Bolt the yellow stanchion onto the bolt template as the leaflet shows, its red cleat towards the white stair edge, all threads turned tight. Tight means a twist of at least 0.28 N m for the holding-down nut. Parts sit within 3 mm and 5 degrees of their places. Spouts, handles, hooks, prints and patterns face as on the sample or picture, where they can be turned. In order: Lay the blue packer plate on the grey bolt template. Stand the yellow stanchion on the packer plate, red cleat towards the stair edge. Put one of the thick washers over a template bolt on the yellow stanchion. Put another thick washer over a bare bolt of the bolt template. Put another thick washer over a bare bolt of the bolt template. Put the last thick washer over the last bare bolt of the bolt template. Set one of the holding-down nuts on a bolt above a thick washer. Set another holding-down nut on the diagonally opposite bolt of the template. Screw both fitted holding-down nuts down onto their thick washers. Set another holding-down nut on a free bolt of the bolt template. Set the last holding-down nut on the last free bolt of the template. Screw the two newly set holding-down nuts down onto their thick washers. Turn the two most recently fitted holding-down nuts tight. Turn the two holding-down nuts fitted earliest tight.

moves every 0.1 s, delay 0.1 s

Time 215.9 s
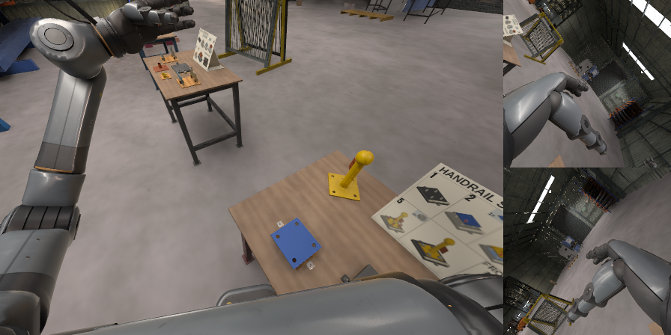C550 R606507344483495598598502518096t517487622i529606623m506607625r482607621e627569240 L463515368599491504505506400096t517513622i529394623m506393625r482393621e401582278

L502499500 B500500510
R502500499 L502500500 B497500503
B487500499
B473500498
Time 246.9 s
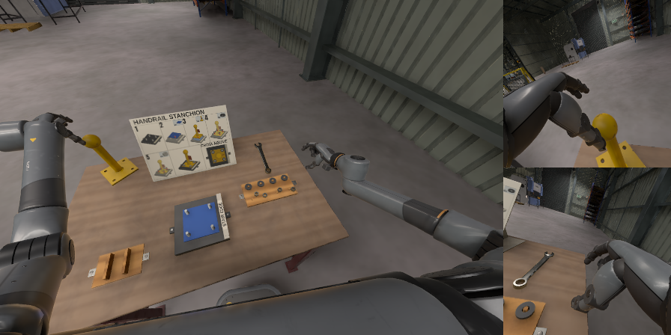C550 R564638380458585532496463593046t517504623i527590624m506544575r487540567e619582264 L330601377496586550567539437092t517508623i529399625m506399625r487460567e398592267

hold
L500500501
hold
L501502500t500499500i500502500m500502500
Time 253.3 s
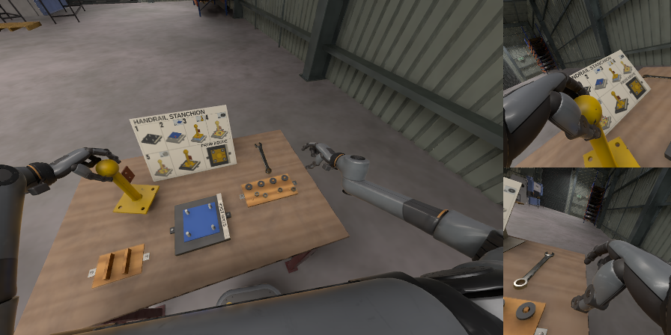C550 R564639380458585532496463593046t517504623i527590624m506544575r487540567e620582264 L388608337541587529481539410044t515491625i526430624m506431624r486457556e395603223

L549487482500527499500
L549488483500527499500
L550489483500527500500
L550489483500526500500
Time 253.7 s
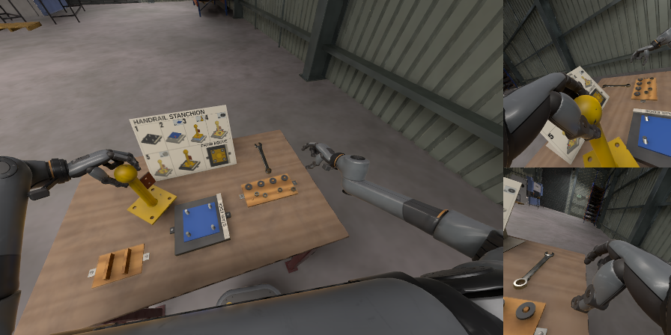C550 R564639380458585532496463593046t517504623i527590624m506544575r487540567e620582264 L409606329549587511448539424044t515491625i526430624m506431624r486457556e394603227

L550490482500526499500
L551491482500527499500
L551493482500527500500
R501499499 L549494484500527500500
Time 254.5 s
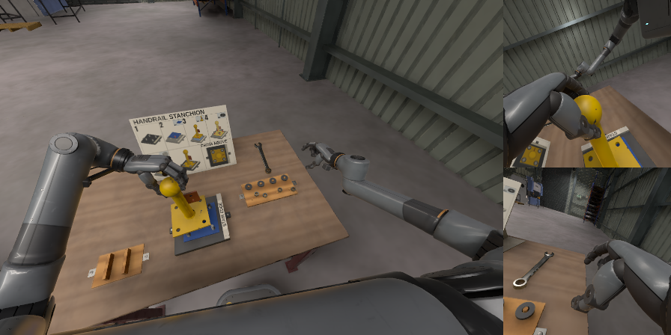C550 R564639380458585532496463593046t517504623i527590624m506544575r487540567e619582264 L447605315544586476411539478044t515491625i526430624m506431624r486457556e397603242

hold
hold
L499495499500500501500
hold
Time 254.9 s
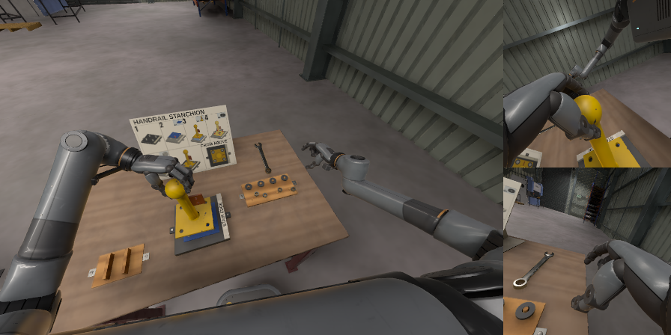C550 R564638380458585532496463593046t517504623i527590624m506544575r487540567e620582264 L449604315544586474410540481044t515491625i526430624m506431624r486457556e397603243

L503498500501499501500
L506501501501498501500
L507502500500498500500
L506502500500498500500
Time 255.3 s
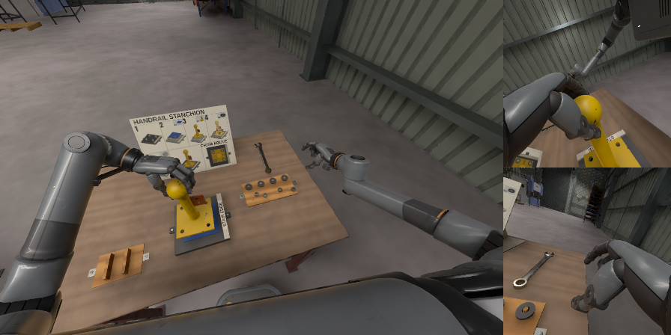C550 R564638380458585532496463593046t517504623i527590624m506544575r487540567e620582264 L451606315543586475410539480044t515491625i526430624m506431624r486457556e398604243

L504500500
hold
hold
hold
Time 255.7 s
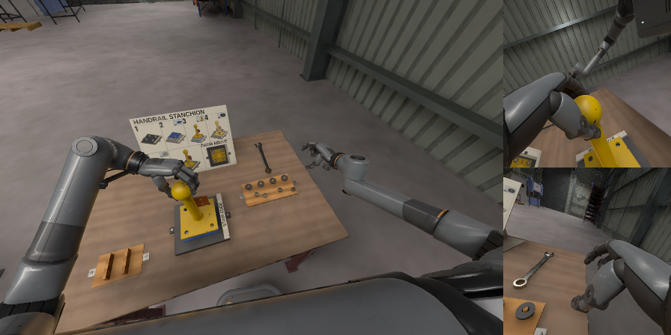C550 R564639380458585532496463593046t517504623i527590624m506544575r487540567e620582264 L452608315544586475411540478044t515491625i526430624m506431624r486457556e398605242

hold
hold
L501494499
hold
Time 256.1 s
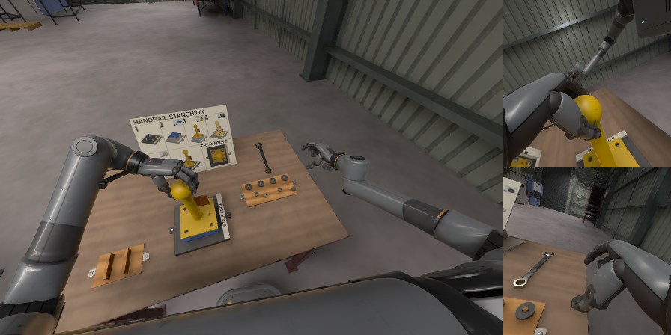C550 R564638380458585532496463593046t517504623i527590624m506544575r487540567e620582264 L452608315544586475411540478044t515491625i526430624m506431624r486457556e398605242

hold
hold
L499496499
L499497499
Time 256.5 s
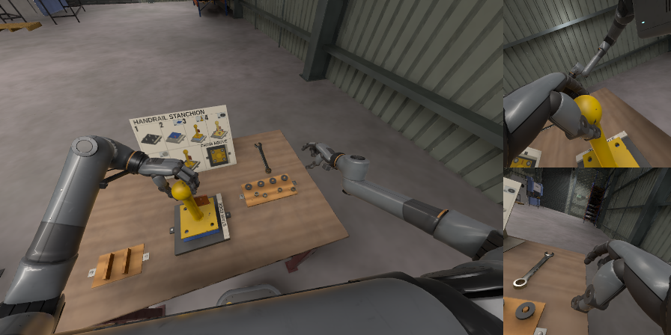C550 R564638380458585532496463593046t517504623i527590624m506544575r487540567e620582264 L453608315544586475411540478044t515491625i526430624m506431624r486457556e398605242

L499498499500499501500
L500499499
L500499499501500501500
L500500499
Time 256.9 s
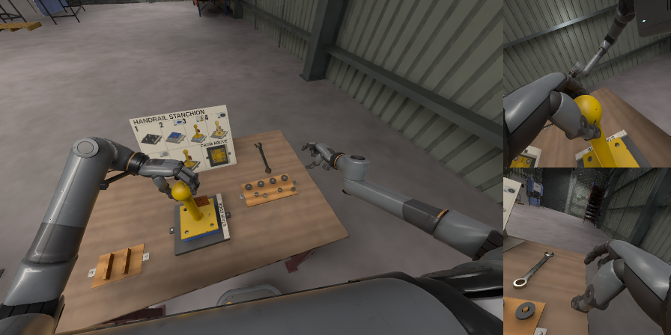C550 R564638380458585532496463593046t517504623i527590624m506544575r487540567e620582264 L452609315544586475411539478044t515491625i526430624m506431624r486457556e399605241

L500500499
L500500499
L500500499
L500500499
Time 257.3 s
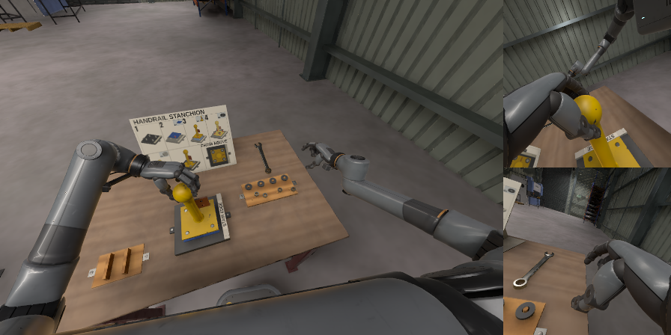C550 R564638380458585532496463593046t517504623i527590624m506544575r487540567e620582264 L452611315544586476411539478044t515491625i526430624m506431624r486457556e399605241

L500500499
L500500499
L499500499
L499500500
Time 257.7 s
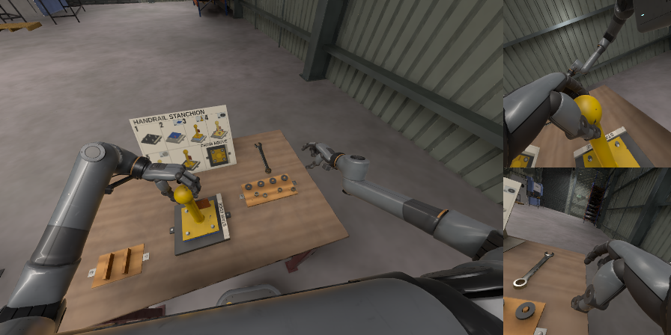C550 R564638380458585532496463593046t517504623i527590624m506544575r487540567e620582264 L453613315544586476411539478044t515491625i526430624m506431624r486457556e399606240

L500500500
L500500499
L500502498
L500504499
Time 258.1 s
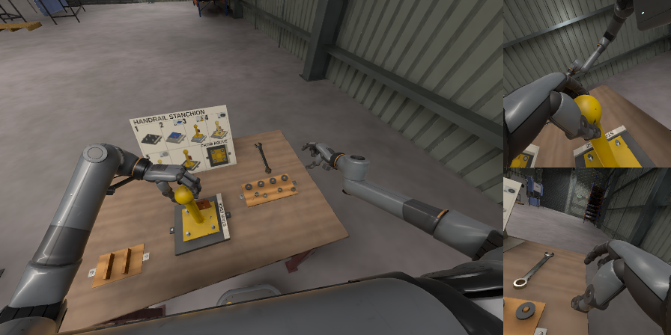C550 R564638380458585532496463593046t517504623i527590624m506544575r487540567e620582264 L452615316544586476411539478043t515490625i526429624m506431624r486457556e399606240

L500495499
hold
hold
hold
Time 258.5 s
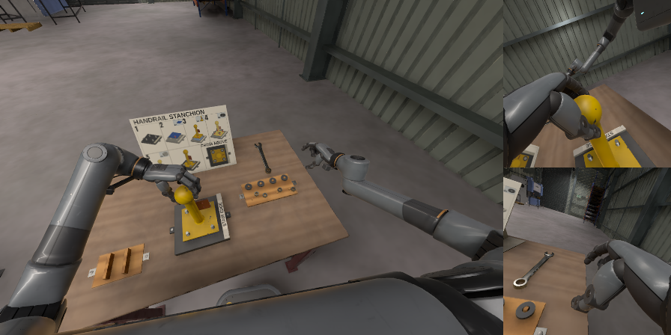C550 R564639380458585532496463593046t517504623i527590624m506544575r487540567e620582264 L452614315544587476411539478043t515490625i526430624m506431624r486457556e399606240

hold
hold
L501502498500500500500t502479499i499510498m500509497
L501503499t501495500i500502499m500502499
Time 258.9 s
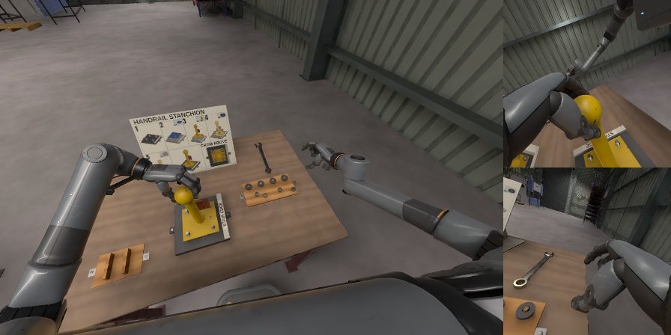C550 R564638380458585532496463593046t517504623i527590624m506544575r487540567e620582264 L452614316544586476411539478043t515490625i526430624m506431624r486457556e399606240

L501503498t500501500i500499500m500499500
Lt500502500i500499500m500499500
Lt500502500i500498500m500498500
Lt500502500i500498500m500498500
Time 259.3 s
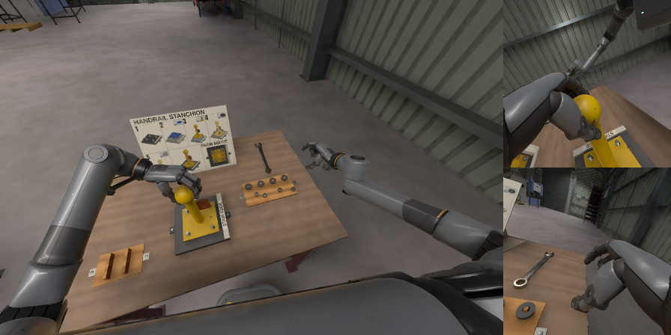C550 R564638380458585532496463593046t517504623i527590624m506544575r487540567e619582264 L452615316544586476411539478048t515493625i526428624m506429624r486457556e399606240

Lt501508500i501491500m500490500r500501502
Lt502518498i502480501m500479501r500502506
Lt502517497i502475500m500473500r500503507
Li502483500m500479500r500502506
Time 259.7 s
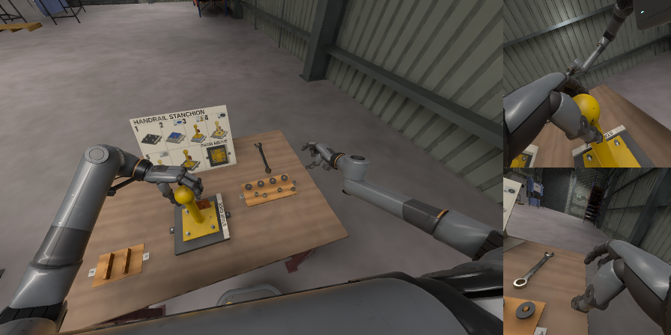C550 R564638380458585532496463593046t517504623i527590624m506544575r487540567e619582264 L452615316544586476411539478074t516505624i527414625m506415625r487459560e399606240

Li501490500r500500502
Lr500500503
R494505496497505502500t500503495i500495493 L499496500i500498500r500500504
R483516489491513505500t500504493 L496488502t500499501r500500504
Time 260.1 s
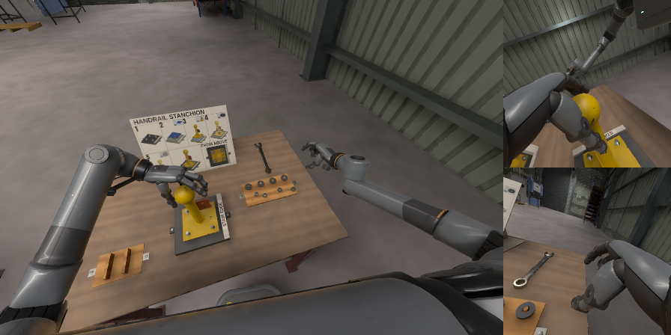C550 R564639380458585532497463593046t517504623i527589624m506544575r487540567e619582264 L452615316544586476411539478096t517512622i529399625m506399624r487460564e399606241

R474524483486519507500t500505496i500496499 L491480504t500497501r500499504
R471525481484521507500t500512498i499490499m500500498r500500498 L486473507t500496501r500500501
R472524482484520505500t499500498i500500499m500501500r500501500 L479473509499495499500t500496501
R475523484483519502500m500500501 L470480509498486498500t500497501r500500499
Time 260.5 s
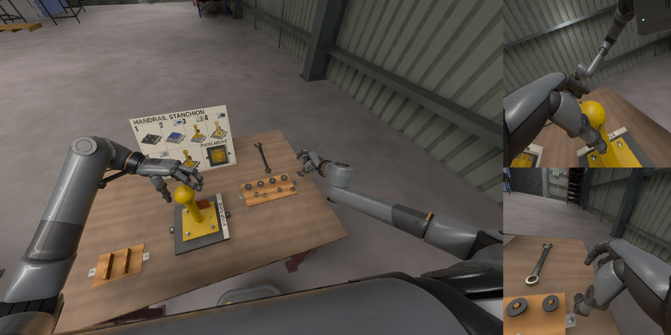C550 R553649373457586526526484595032t517513618i527580620m506544574r487540566e616587267 L448606318544586476411539477093t517510623i528401626m506399624r487460568e396603244

R480518486485516500500m500500501r500500501 L467494507497477497500r500500499
R484513488489511500500 L470511502498471496500
R490508492493507500500t500499500 L472522499499469496500
R497503496 L471526499499468497500
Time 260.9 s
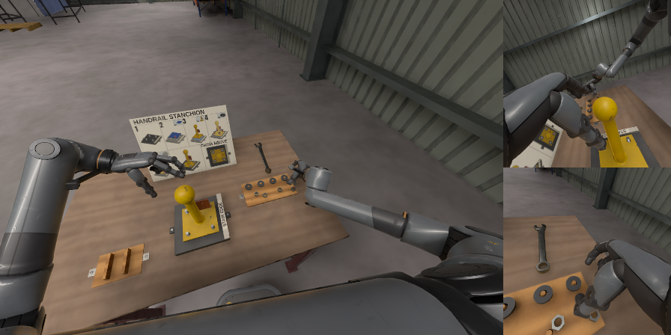C550 R545656367461590518545502589039t517509616i527584617m506544575r487540567e612592271 L435606321555583491427542446090t517507624i528401626m506399624r487460567e397605228

L467526501499468498500
R501500500500500500500 L463525502499468499500
R500500501 L461524502498468500500
L459523501498468500500
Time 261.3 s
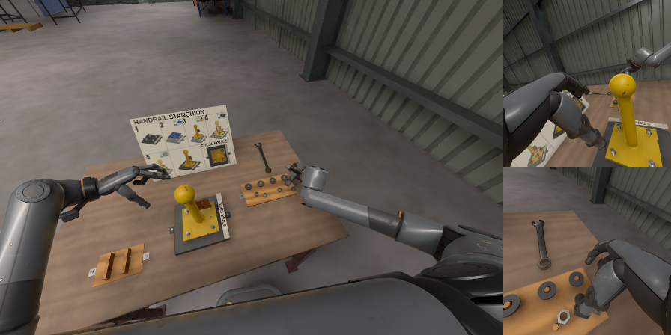C550 R544656366461591517547503588039t517508616i527585617m506544575r487540567e611592271 L419617322555582517461543418091t517508623i528401626m506399624r487460567e404609210

L460523501498468500500
L462523500498467500500e528509477
L464523500498467500500e532512483
L464523501498468500500e534514491
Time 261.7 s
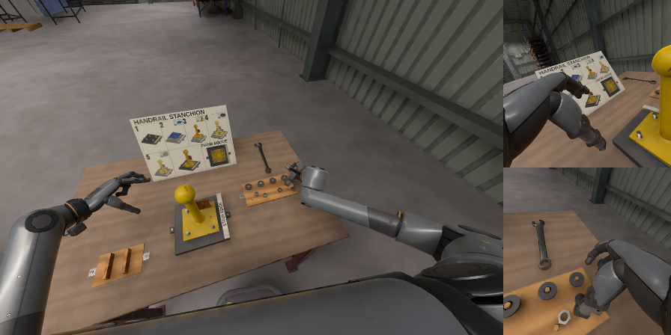C550 R545656367461591517547503588039t517508616i527585617m506544575r487540567e611592271 L402627322542582538505540408091t517508623i528401626m506399624r487460567e415612200

L461525502498468501500e538517502
R500500500 L459526503498467502500e543520514
L469521503498475502500e537517518
L487510503499488502500e520509513
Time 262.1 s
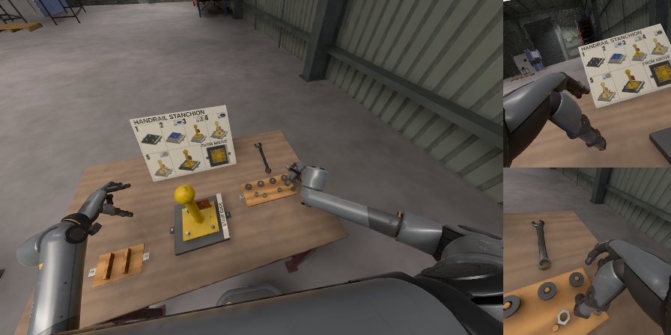C550 R545657367461591517547503588039t517508616i527585617m506544575r487540567e611592271 L384637323520584551545538419091t517508623i528401626m506399624r487460567e430619203

L498503502
hold
hold
hold
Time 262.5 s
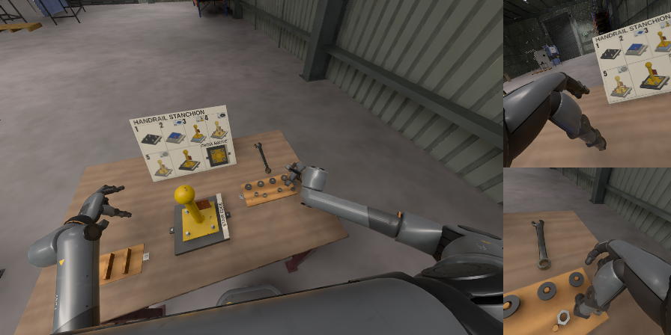C550 R545657367461591517547503588039t517508616i527585617m506544575r487540567e611592271 L382639323516584551549538422091t517508623i528401626m506399624r487460567e432620204

hold
L501501502
hold
L500500501
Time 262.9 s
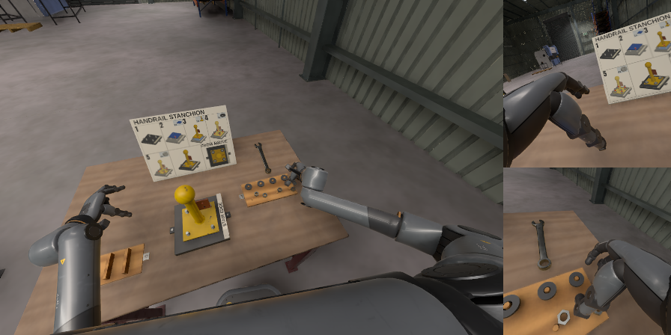C550 R545657367461591517547503588039t517508616i527585617m506544575r487540567e611592271 L382639324516584551549538422091t517508623i528401626m506399624r487460567e432620205

hold
hold
R494505507t501502497i500498497
R488511512t501508492i500492492e487508513
R489513510t500512492i499488492
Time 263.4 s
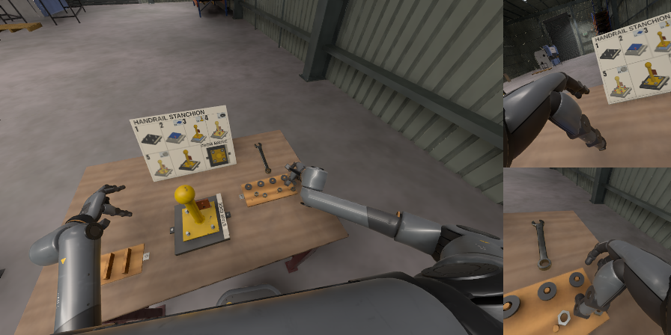C550 R543658369461590517547503588037t517510615i527583616m506544575r487540567e608594274 L382639324516584551549538422091t517508623i528401626m506399624r487460567e432620205

R496513505t500511495i499489495
R500511500t500509498i499490498
R501508499t500511499i499489499
R500505499i499489500
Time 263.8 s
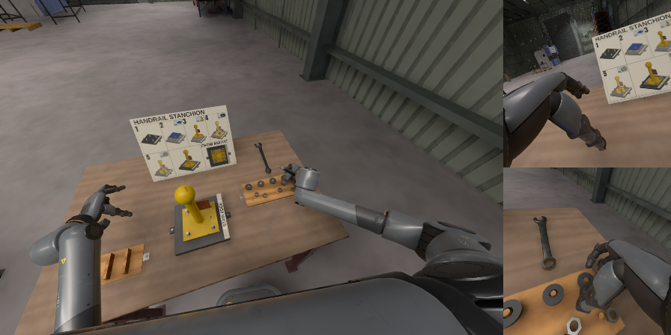C550 R541663370461591517547503588018t517522608i526569609m506544575r487540567e606596274 L382639324516585551549538422091t517508623i528401626m506399624r487460567e432620205

Ri500495500
Rt501496499i500498498
Rt501499498i500496496m500500497r500500497
Rt501501498i500494496
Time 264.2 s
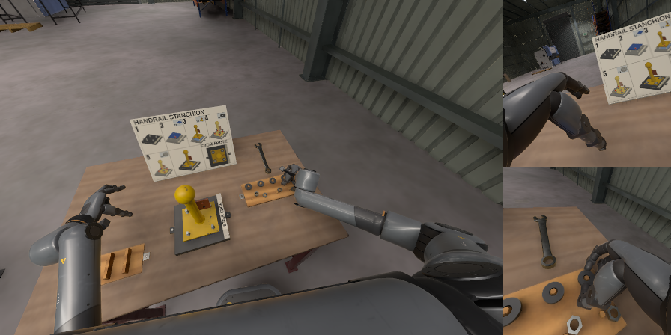C550 R541664370461591517547503588014t517524608i526565609m506544575r487540567e606597274 L382639324516584551549538422091t517508623i528401626m506399624r487460567e432620205

Ri500496498m500500497r500500497
Rt500506499i499494499m500500497r500500497
Rt500506498m500500497r500500497
Ri499492498m500500497r500500497
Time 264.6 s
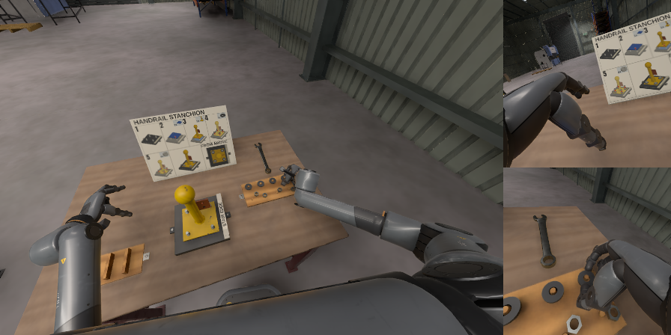C550 R541664370461591517547503588014t518524608i526565609m506544571r487540563e606597274 L382639324516584551549538422091t517508623i528401626m506399624r487460567e432620205

Ri499492497m500500497r500500497
R500500501
R500495500m500500497r500501497
R499490499
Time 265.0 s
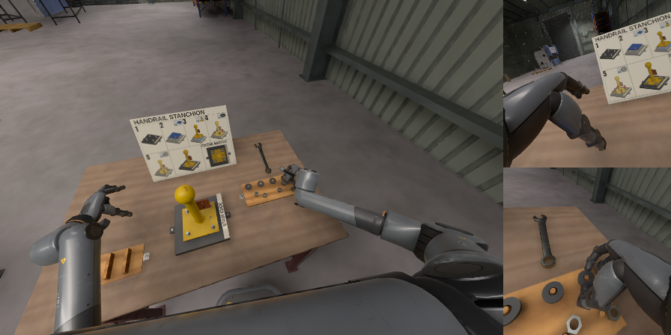C550 R541664370461591517547503588013t517525608i526565610m506544568r487540559e606596274 L382639324516584551549538422091t517508623i528401626m506399624r487460567e432620205

R494483495500500501500i499491496m500500497
R487479490501500502500r500501499
R474484479502500506500
R463493468503500509500m500501499r500501499e498513484
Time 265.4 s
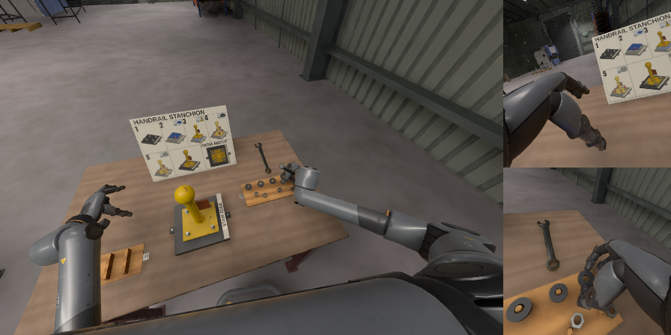C550 R537656367459589518547503588013t517525608i526565610m506544564r487542557e607596272 L382639324516585551549538422091t517508623i528401626m506399624r487460567e432620205

R456497461503500509500e493518481
R455497458502500507500e489520482
R455497457501501505500e485521484
R456496456501501503500e482522486
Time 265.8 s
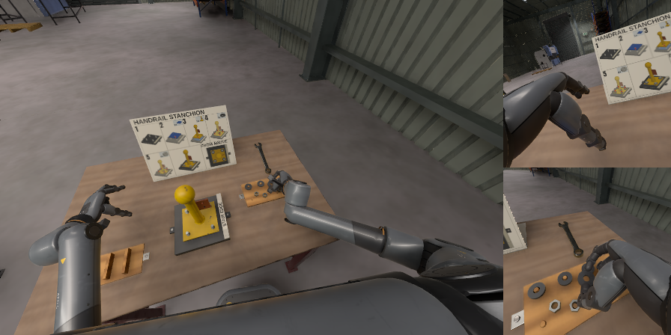C550 R518654350449583521547506588014t517525608i526565610m506545564r486542556e603604264 L382639324516584551549538422091t517508623i528401626m506399624r487460567e432620205

R455495457e478521488
R456495457e475521490
R455494457500500499500e471521492
R455495457500500498500e467520494
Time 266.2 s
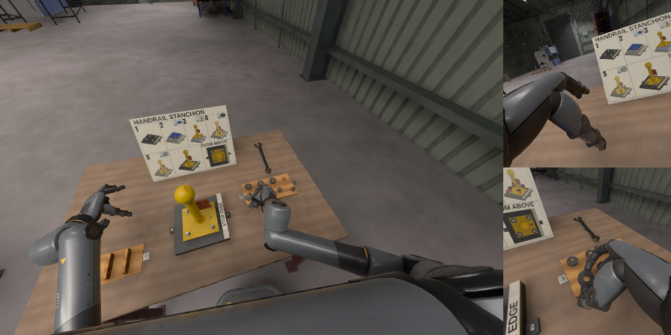C550 R499652331448582523547506588014t517525608i526565610m506545564r486542556e592613260 L382639324516585551549538422091t517508623i528401626m506399624r487460567e432620205

R454494457499499495500e461519497
R455495458497498492500e456518499
R459497462496499491500e454515500
R464501468495499491500
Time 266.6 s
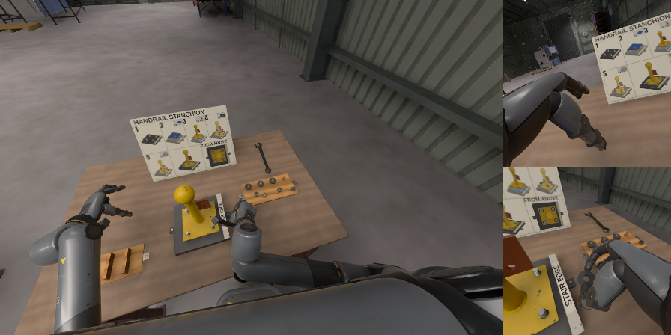C550 R480650313455587520547504588014t517525608i526565610m506545564r486542556e574621259 L382639324516585551549538422091t517508623i528401626m506399624r487460567e432620205

R472505482
R480506495499500498500
R490504501
hold
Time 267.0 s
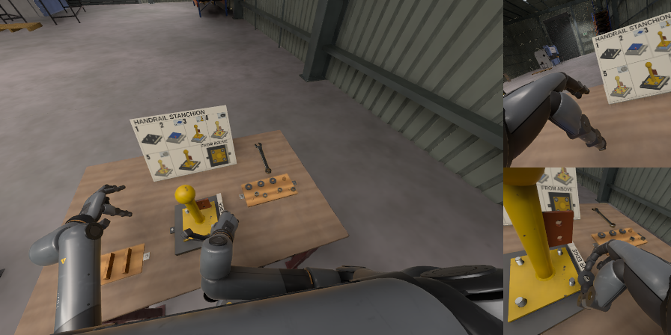C550 R470652306461591518547503588014t517525608i526565610m506545564r486542556e563623258 L382639324516584551549538422091t517508623i528401626m506399624r487460567e432620205

hold
hold
R493502503
R485504506
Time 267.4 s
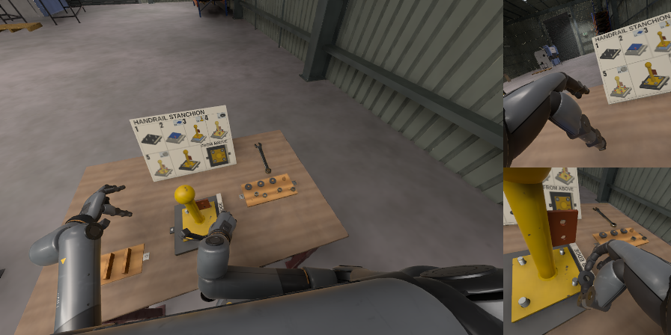C550 R469652307461590517547503588014t517525608i526565610m506545564r486542556e562623259 L382639324516584551549538422091t517508623i528401626m506399624r487460567e432620205

R487505506
R493506503
R498504501
hold
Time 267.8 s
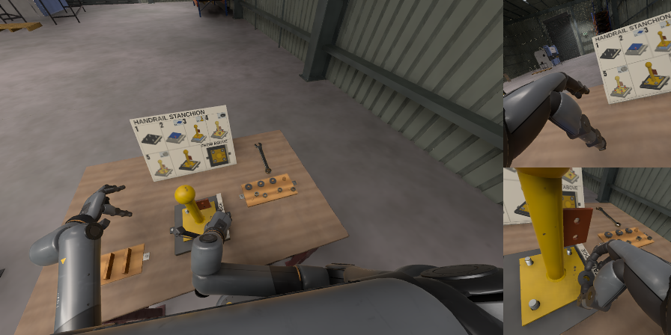C550 R465655308461591517547503588014t517525608i526565610m506545564r486542556e559623259 L382639324516585551549538422091t517508623i528401626m506399624r487460567e432620205

hold
hold
R500501500
R500502500
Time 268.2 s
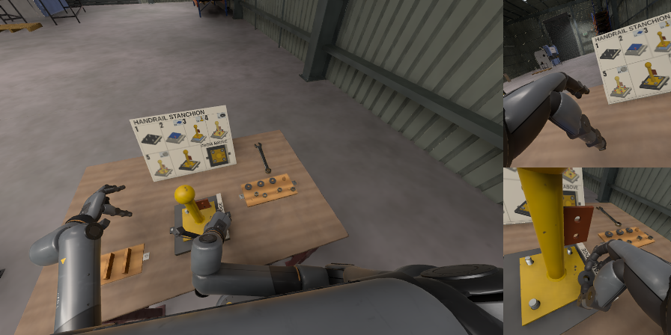C550 R465655309461590517547503588014t517525608i526565610m506545564r486542556e559623259 L382639324516584551549538422091t517508623i528401626m506399624r487460567e432620205

R501504500
R501505500
R500505500e502500503
R500505500
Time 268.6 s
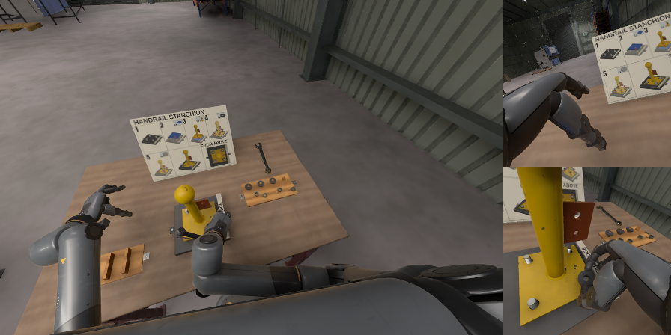C550 R465657309461590517547503588014t517525608i526565610m506545564r486542556e559623260 L382639324516584551549538422091t517508623i528401626m506399624r487460567e432620205

R500505500
R500505499
R500504499
R500503500
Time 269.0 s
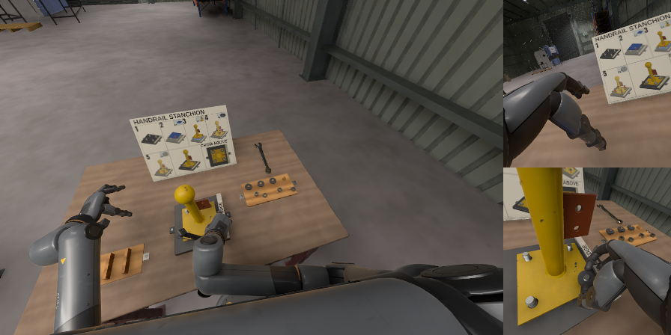C550 R465659308461590517547503588014t517525608i526565610m506545564r486542556e559623260 L382639324516584551549538422091t517508623i528401626m506399624r487460567e432620205

hold
hold
hold
Rt500502499i500495497
Rt499500500i500499500
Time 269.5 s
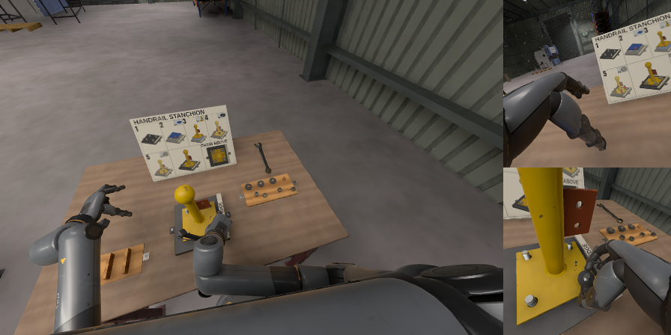C550 R465659309461590517547503588014t517525608i526565610m506545564r486542556e559623260 L382639324516584551549538422091t517508623i528401626m506399624r487460567e432620205

Rt500499500i500501500
Rt500498500i500502500
Rt500497500i500504500m500500501r500500501
Rt500496500i500506500m500499505r500499505
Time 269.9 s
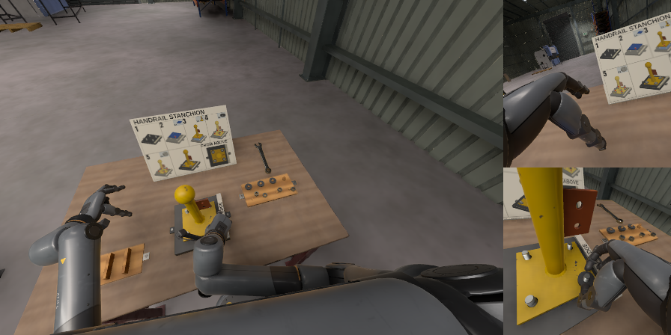C550 R465659309461590517547503588016t517523608i526567610m506545564r486542556e559623260 L382639324516584551549538422091t517508623i528401626m506399624r487460567e432620205

Rt500498500m500498507
Ri500503499m500499508r500499505
Rm500500506r500499505
Rm500501504r500499505
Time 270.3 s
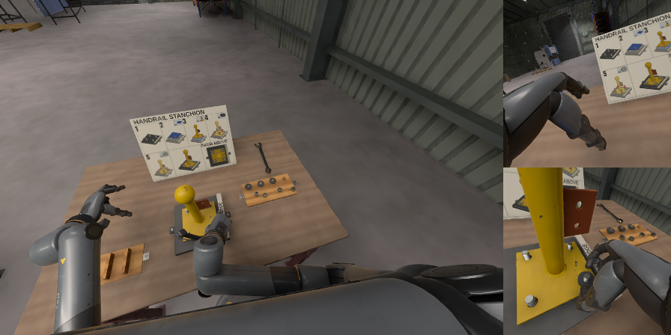C550 R465659309461590517547503588020t517521608i526572609m506543572r487541563e559623260 L382639324516584551549538422091t517508623i528401626m506399624r487460567e432620205

hold
Rr500500502
Rm500500501
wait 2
R503495499t500494500i500505500
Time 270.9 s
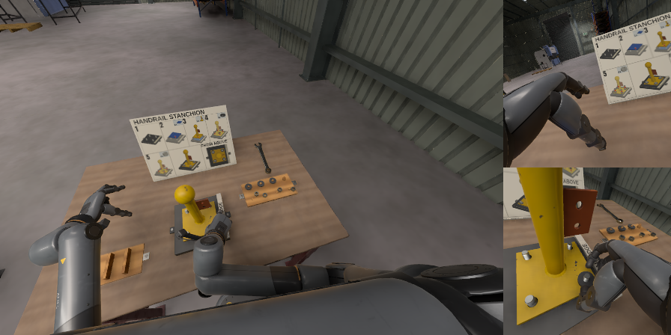C550 R465659309461590517547503588020t517521608i526572609m506544575r487540566e559623260 L382639324516584551549538422091t517508623i528401626m506399624r487460567e432620205

R508490498t500489506i501511507
R515486500501498501500t500489507
R522485505503495503500i500508507
R530493518508487506500t500496503e554487511
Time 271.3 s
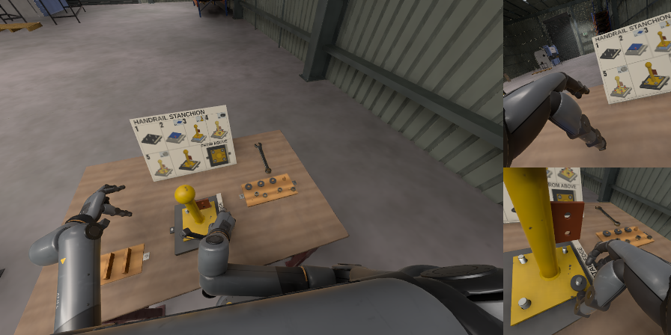C550 R471654309459589518544502590037t517510614i527583616m506544575r487540566e567622260 L382639324516584551549538422091t517508623i528401626m506399624r487460567e432620205

R537502531513479508500e572474519
R542504541514473507500e577460523
R544502545512470505500e570451523
R545500546509469503500e559446523
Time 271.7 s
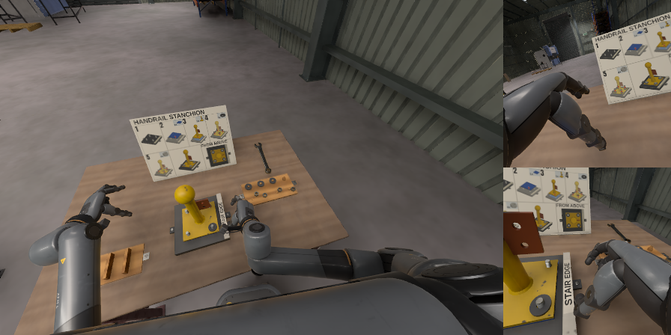C550 R486655325445582515509487599039t517508616i527584617m506544575r487540566e596607269 L382639324516584551549538422091t517508623i528401626m506399624r487460567e432620205

R546499548505470502500e544446523
R546499550501470500500e529448526
R546500550498471498500e515451533
R546500552496473496500e501452543
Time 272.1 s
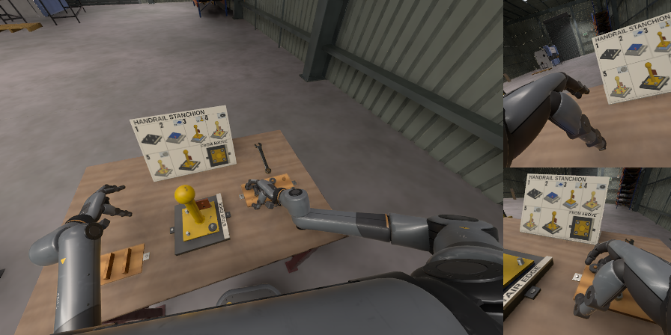C550 R506655344443582492466485593039t517508616i527584617m506544575r487540566e610586280 L382639324516584551549538422091t517508623i528401626m506399624r487460567e432620205

R544500552495474493500e488455549
R540500548496476487500
R535499542497479484500
R526499531498484486500
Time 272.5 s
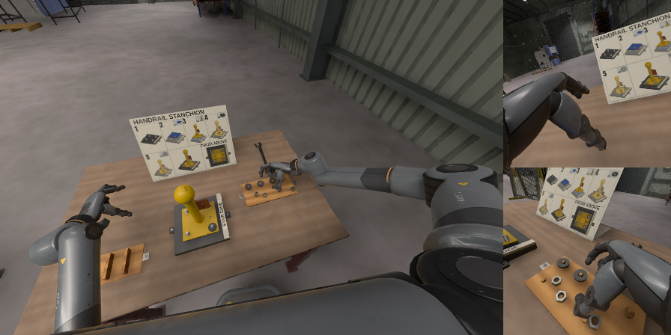C550 R524655363463588470434498575039t517508616i527584617m506544575r487540566e602569299 L382639324516585551549538422091t517508623i528401626m506399624r487460567e432620205

R517500521500489492500
R508501510500494497500
R503501503500498499500
hold
